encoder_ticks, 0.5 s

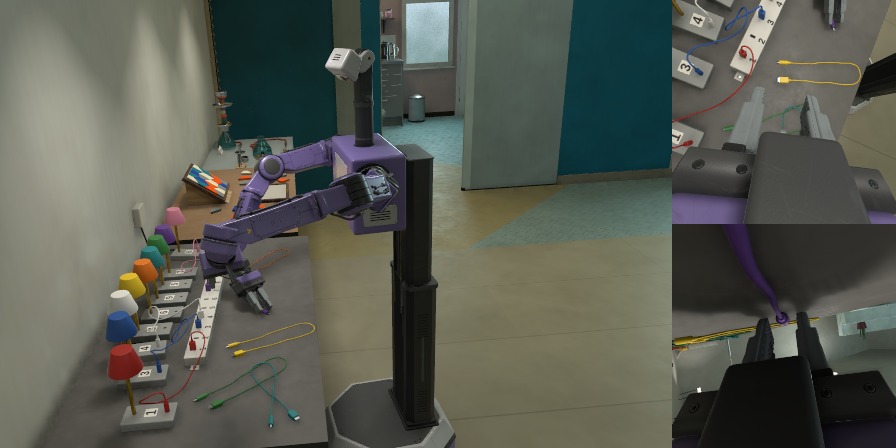R joints 91 -12 26 61 51 -61 65, 425 130 841, -42 70 -57, -86 -52 0, 26. L joints 132 61 30 59 12 -109 -63, 528 469 1117, 6 -64 -76, -99 -15 5, 40. Torso joints 815. Base. Camera 470 1820 1757, -16 -92 -36, -98 19 -4
3084,1913,2343,2747,2630,1351,2782,26,3545,2747,2386,2721,2184,811,1332,40,815,0,0,2048

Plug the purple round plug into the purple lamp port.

3082,1913,2342,2746,2629,1353,2781,0,3545,2747,2386,2721,2184,811,1332,40,815,0,0,2048
